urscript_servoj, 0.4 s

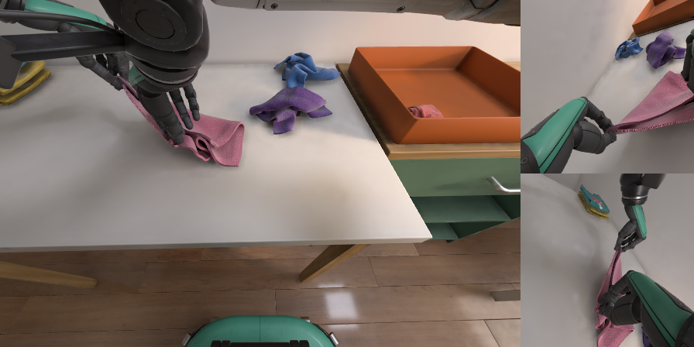R joints 128 16 -87 108 74 -70 60, 478 139 883, 3 2 -100, 78 63 4, 0, tips 15 40 125, 22 51 126, 5 52 126, -12 51 120, -28 50 109. L joints 89 63 -42 100 85 -79 0, 610 276 904, 4 -3 -100, -85 52 -5, 0, tips 17 -38 125, 21 -53 126, 8 -52 127, -13 -48 122, -27 -49 109. Torso joints 82. Base. Head 0 32. Camera 245 0 1087, 59 0 -80, 0 -100 0
servoj([2.2323, 0.2719, -1.5198, 1.8891, 1.2934, -1.2259, 1.0386]) # right
rq_move(255) # right
set_thumb([0.015, 0.040, 0.125]) # right
set_index([0.022, 0.051, 0.126]) # right
set_middle([0.005, 0.052, 0.126]) # right
set_ring([-0.012, 0.051, 0.120]) # right
set_little([-0.028, 0.050, 0.109]) # right
servoj([1.5542, 1.1020, -0.7244, 1.7486, 1.4769, -1.3867, 0.0037]) # left
rq_move(255) # left
set_thumb([0.017, -0.038, 0.125]) # left
set_index([0.021, -0.053, 0.126]) # left
set_middle([0.008, -0.052, 0.127]) # left
set_ring([-0.013, -0.048, 0.122]) # left
set_little([-0.027, -0.049, 0.109]) # left
set_torso([0.082])
set_base([0.000, 0.000, 0.0000])
set_head([-0.0014, 0.5589])

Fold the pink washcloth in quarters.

servoj([2.2413, 0.2794, -1.5095, 1.8933, 1.2974, -1.2371, 1.0409]) # right
set_thumb([0.020, 0.076, 0.106]) # right
set_index([0.018, 0.029, 0.115]) # right
set_middle([0.005, 0.040, 0.120]) # right
servoj([1.5550, 1.1060, -0.7189, 1.7546, 1.4832, -1.3867, -0.0027]) # left
set_thumb([0.020, -0.074, 0.105]) # left
set_index([0.019, -0.030, 0.115]) # left
set_middle([0.005, -0.040, 0.120]) # left
set_ring([-0.013, -0.047, 0.122]) # left
set_base([0.000, 0.000, 0.0001])
